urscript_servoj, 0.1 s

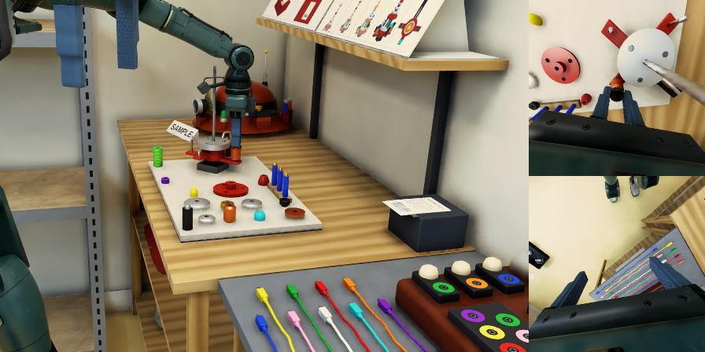R joints 115 46 -93 114 -68 96 -111, 381 -169 1176, 0 0 -100, 0 100 0, 110. L joints 43 82 -73 54 104 -63 -24, 312 696 866, 0 0 -100, -16 99 0, 23. Torso joints 471. Base. Camera 659 -739 1273, -18 93 -32, 98 20 4
servoj([2.0153, 0.8087, -1.6286, 1.9980, -1.1811, 1.6831, -1.9387]) # right
rq_move(0) # right
servoj([0.7561, 1.4342, -1.2763, 0.9345, 1.8138, -1.1006, -0.4117]) # left
rq_move(203) # left
set_torso([0.471])
set_base([0.000, 0.000, 0.0000])

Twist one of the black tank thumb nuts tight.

servoj([0.7542, 1.4362, -1.2766, 0.9352, 1.8162, -1.0993, -0.4135]) # left
rq_move(168) # left
set_base([0.000, 0.000, 0.0003])
